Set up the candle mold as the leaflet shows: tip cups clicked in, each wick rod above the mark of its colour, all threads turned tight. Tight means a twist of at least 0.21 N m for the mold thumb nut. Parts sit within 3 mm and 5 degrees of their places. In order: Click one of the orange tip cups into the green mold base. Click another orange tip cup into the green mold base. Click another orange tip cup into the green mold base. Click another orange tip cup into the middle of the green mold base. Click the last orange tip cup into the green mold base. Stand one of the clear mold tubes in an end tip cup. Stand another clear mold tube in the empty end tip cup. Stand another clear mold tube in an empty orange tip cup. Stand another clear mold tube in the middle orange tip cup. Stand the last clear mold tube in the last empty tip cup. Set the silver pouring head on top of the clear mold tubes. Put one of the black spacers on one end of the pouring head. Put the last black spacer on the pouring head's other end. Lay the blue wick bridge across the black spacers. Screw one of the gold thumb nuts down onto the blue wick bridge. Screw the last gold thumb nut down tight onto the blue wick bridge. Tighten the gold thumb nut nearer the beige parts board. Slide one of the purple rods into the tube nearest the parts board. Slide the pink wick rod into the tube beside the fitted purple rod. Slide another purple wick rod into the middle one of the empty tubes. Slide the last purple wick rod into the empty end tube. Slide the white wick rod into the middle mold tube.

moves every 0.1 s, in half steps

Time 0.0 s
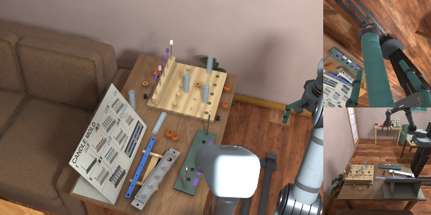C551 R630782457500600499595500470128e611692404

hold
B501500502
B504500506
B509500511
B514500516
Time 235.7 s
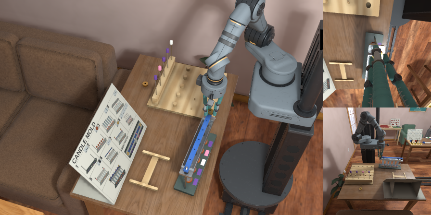C551 R552823510501600500592499540028e581712545

R500500500500608500500
R500500500500610500500
R500500500500610500500
R500500500500600500500e511510502
R500500500500562500500
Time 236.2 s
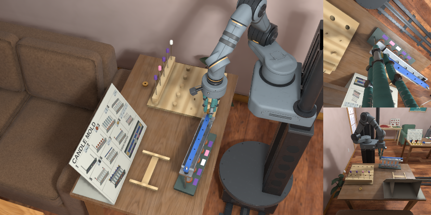C551 R552823510500600500582500443028e583713545

R500500500500522500500
hold
hold
R500500500500500500511
hold
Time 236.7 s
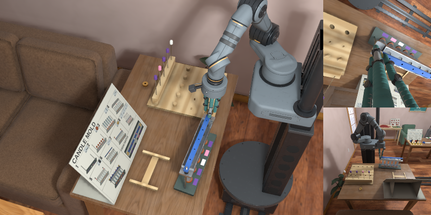C551 R552823510500600500576500435030e583714545

hold
hold
hold
hold
R495470507
R488442514500498500503
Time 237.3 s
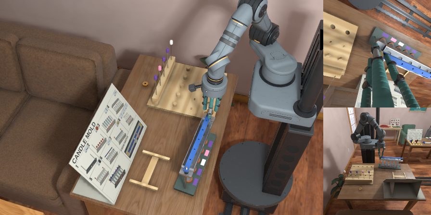C551 R552821510500600501576500435039e584713547

R472452529500486500500
R457478546502472500500
R445492560502464498500
R438496567500462500500
R437496570500462500500
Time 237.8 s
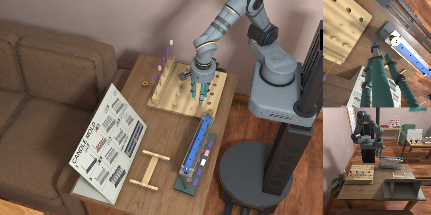C551 R540813523501600500590499457042e580710555

R437496570500462502500
R435496570500462502500
R435494570502462502500
R437494570502462502500
R437496570502462502500
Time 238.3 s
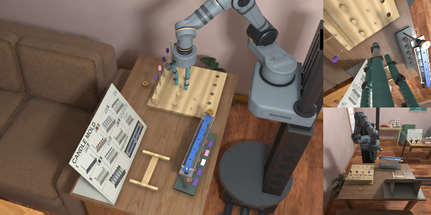C551 R524812541501600500599499488042e571712562

R435496570500462502500
R437496570500462502500
R437496570502462502500
R437496571502462502500
R437496570500464502500
